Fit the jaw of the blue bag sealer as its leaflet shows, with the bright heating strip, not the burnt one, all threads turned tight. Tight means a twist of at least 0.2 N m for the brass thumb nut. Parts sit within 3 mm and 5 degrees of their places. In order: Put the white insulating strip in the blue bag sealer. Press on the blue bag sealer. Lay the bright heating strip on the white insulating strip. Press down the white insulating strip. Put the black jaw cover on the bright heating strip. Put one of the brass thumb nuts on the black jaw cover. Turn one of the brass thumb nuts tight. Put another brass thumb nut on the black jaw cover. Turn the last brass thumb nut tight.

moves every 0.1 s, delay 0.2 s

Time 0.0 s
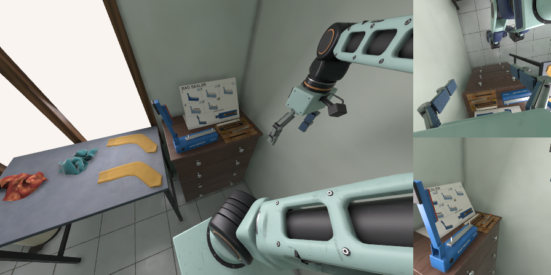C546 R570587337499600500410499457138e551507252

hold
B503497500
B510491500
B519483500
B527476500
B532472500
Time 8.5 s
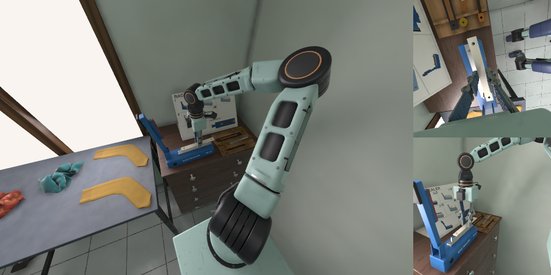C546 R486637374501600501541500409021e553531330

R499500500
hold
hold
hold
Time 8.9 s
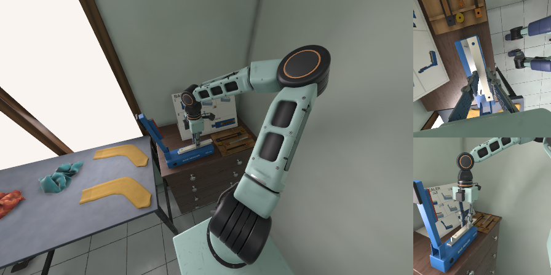C546 R485637372500600500541500409021e553531330

hold
R497502508
R493503516
R493505515
R496507509
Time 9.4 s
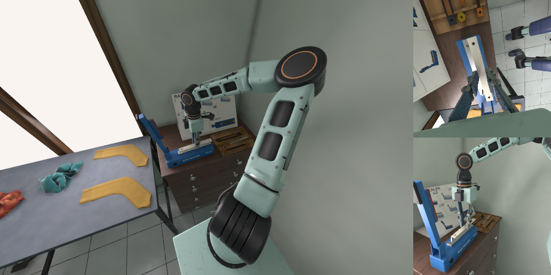C546 R484637375500600500541500409021e552531331

R498507504
R500508501
R500510500
R500512500
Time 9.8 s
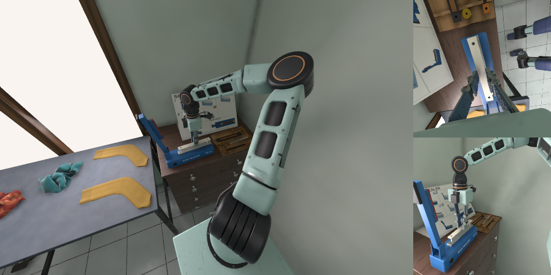C546 R482640378500600500541500409021e550535335

R500513500
R500513499500501501500
R500508500
R500502500500500500500
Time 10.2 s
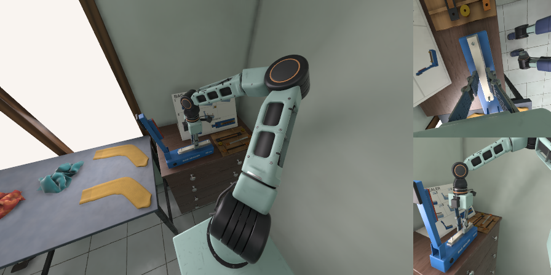C546 R482646378500600500541500409021e550537337

hold
hold
R500501500500500500510
hold
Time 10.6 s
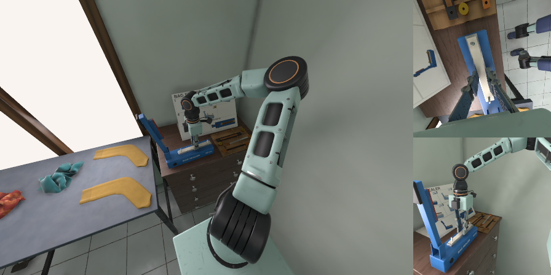C546 R482647378500600500540500409021e550538338

hold
hold
hold
hold
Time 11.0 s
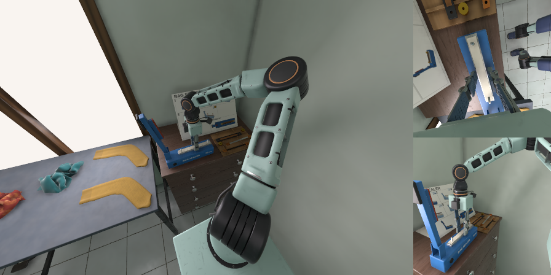C546 R482647378500600500540500409031e550538338

R500488501500500500495
R503477501
R514472505
R526475510
R538485515500501500500
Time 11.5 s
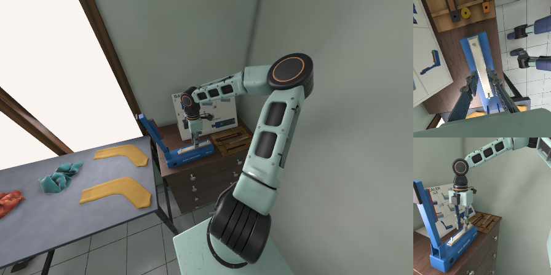C546 R483641378500600500541500409026e550536336

R546496517
R549502518
R548502518
R549502519500501499500e517506492
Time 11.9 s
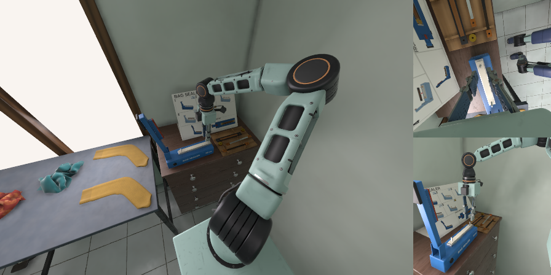C546 R500635385499600500540500408026e559534329

R549502519e516506492
R548502518
R548502518
R549505518500501500500
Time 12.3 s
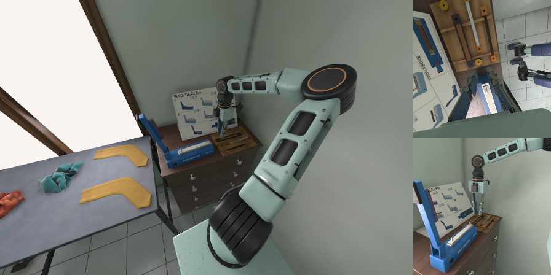C546 R521636394500600500539500408026e568538325

R547510518
R537522515501501499500
R527532510
R514530506
